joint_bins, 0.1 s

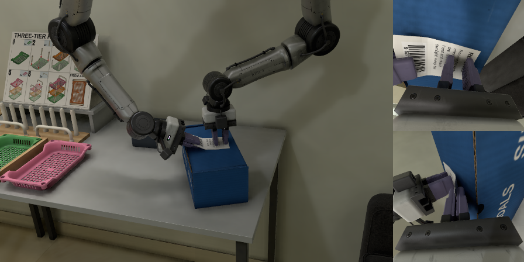R joints -36 23 -40 81 108 -36 -51, -40 -45 135, 3 91 -42, -2 -42 -91, 1. L joints -17 20 -81 96 -14 -75 83, -42 35 133, 0 2 -100, 4 100 2, 19. Torso joints 695. Base. Camera 1073 -208 712, -89 14 -43, 17 98 -5

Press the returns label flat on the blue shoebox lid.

128 128 128 128 128 128 128 4 128 128 128 128 128 128 128 51 128 128 128 128
